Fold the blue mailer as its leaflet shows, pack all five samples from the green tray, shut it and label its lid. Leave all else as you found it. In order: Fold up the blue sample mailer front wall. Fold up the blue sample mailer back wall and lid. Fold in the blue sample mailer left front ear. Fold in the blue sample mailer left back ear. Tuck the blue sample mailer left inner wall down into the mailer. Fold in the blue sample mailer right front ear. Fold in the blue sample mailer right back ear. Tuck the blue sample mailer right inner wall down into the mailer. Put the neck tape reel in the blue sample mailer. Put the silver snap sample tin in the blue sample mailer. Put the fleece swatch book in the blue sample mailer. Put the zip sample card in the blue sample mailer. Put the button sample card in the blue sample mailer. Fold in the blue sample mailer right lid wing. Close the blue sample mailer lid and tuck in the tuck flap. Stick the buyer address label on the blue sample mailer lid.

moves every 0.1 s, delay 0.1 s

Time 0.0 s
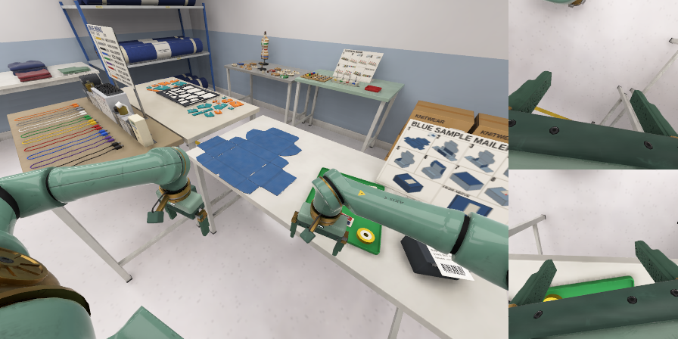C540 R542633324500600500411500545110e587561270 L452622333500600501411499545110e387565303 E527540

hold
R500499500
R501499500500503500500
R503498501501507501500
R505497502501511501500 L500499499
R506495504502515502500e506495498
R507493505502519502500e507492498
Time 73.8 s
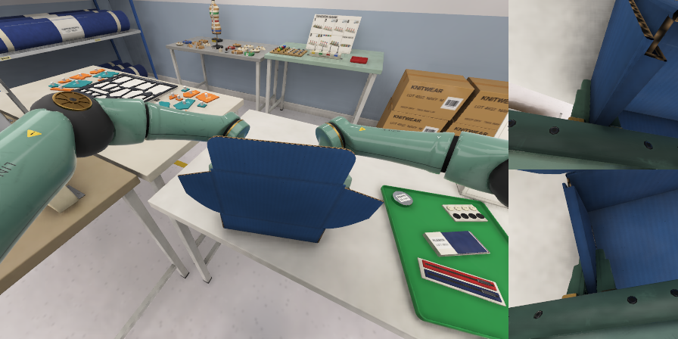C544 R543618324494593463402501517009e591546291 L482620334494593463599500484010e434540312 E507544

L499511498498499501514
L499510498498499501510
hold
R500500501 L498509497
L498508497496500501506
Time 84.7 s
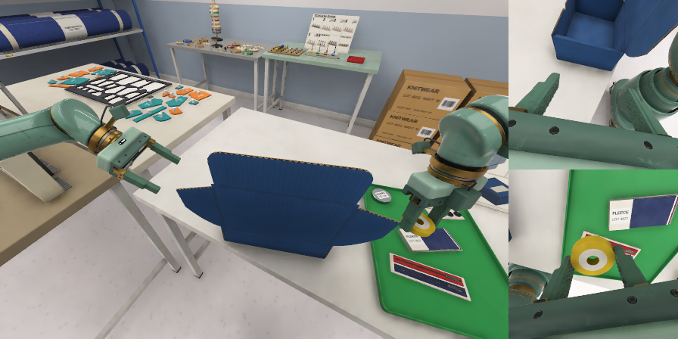C544 R585596306504598482599499516055e628535256 L448586332581557486482500402089e373545276 E507544

R443495538501515501500
R438496527501513500500
R434498512501509500500
R431499501501506501500
R430501495501505501500
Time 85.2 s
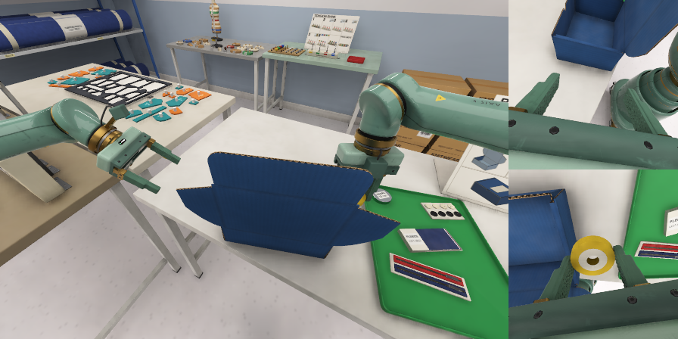C544 R554594321500598482600499494055e609537279 L448586332581557486482500402089e374545276 E507544

R430501494500505501500
R431501495500505500500
R431502495500505500500
R434508494500505501500
R442517494500504501500
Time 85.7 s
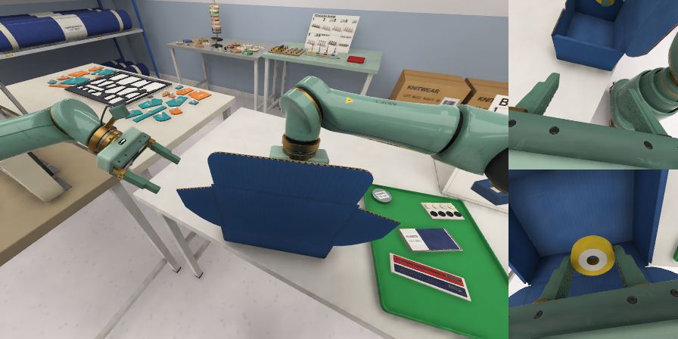C544 R514596318498598482599499484055e580541295 L448586332581557486482500402089e374545276 E507544

R464531496501503501500
R485543498
R497549499
R500547499
R500537498
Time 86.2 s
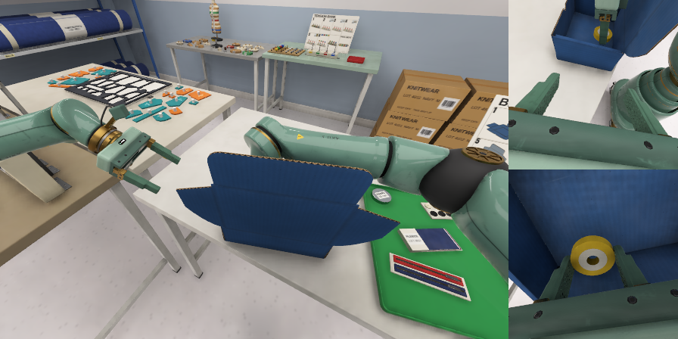C544 R504614316497598482598500482055e571552296 L448586332581557486482500402089e373545276 E507544

R500525499
R501512500
hold
hold
R500500499500500500516
hold
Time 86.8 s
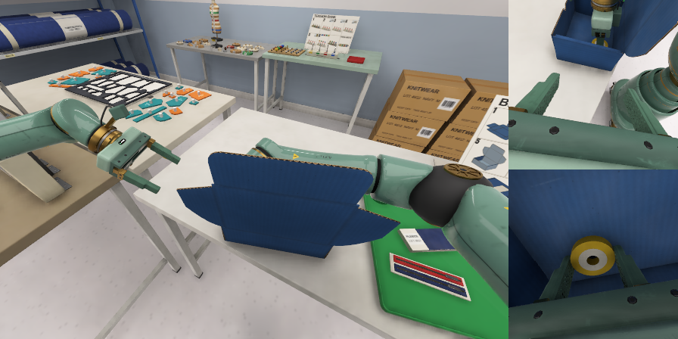C544 R505623316497598483598500482055e571558295 L448586332581557486482500402089e374545276 E507544

hold
hold
R501496500
R501471501
R502444502500500500493
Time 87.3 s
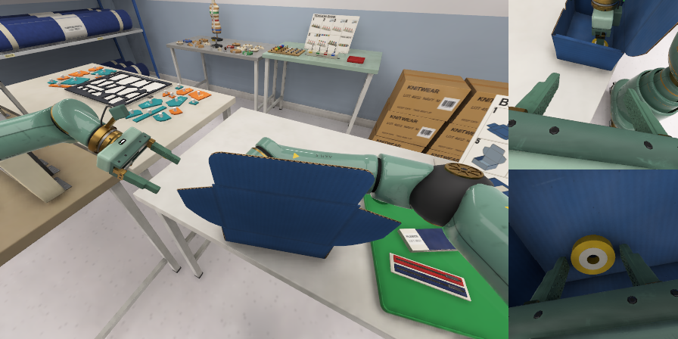C544 R505622316497598483598500482071e571558295 L448586332581557486482500402089e374545276 E507544

R512435505500499500500
R527443509500497500500
R547466514500496500500
R561489518499495500500
R569500520499495500500e542496485
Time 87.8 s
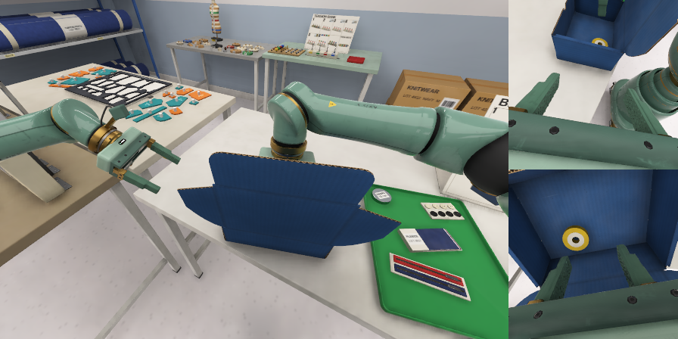C544 R519597321498599483599500486064e580541294 L448586332581557486482500402089e374545276 E507544

R570503520500495500500
R571503520500494500500
R570503520500494500500
R570503520500494499500
R571503521500495499500
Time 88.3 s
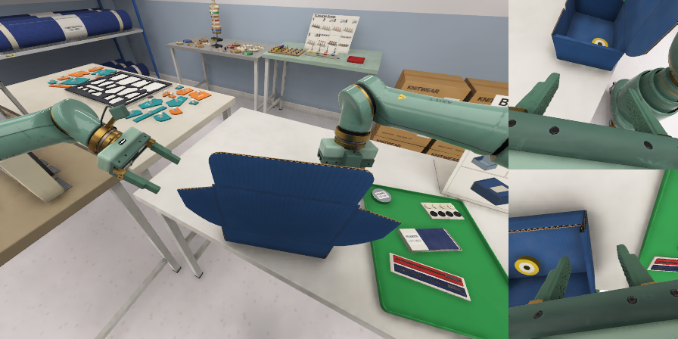C544 R555599332499598482600501496064e600539286 L448586332581557486482500402089e374545276 E507544

R569502521501495499500
R571502521501494500500
R569503520501494500500
R565503519501495499500
R541502512
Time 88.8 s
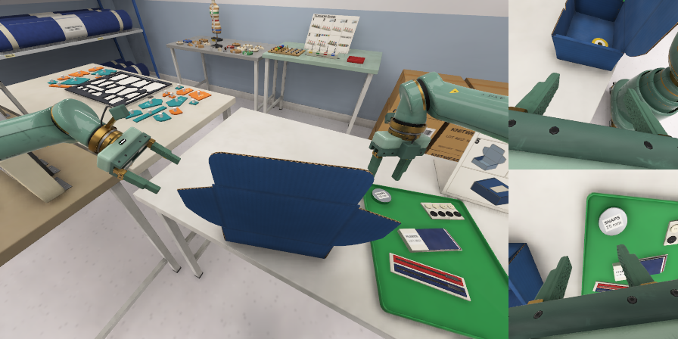C544 R595600344500598482600501507064e605537282 L448586332581557486482500402089e373545276 E507544

R515500505
R501499501500499499500
hold
hold
hold
hold
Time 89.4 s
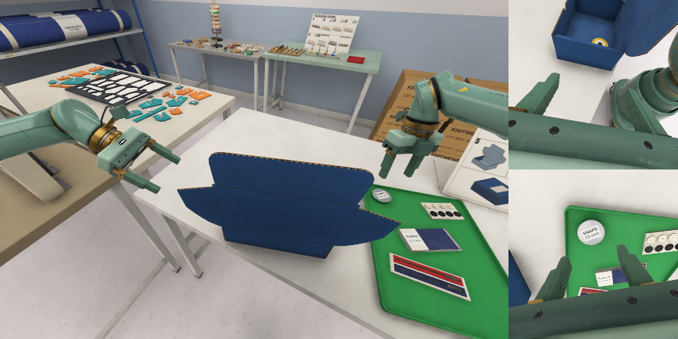C544 R599601345502598482600500508064e604537283 L448586332581557486482500402089e373545276 E507544

hold
R499500500
hold
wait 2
R500518496500493500500
R499536493500487500500
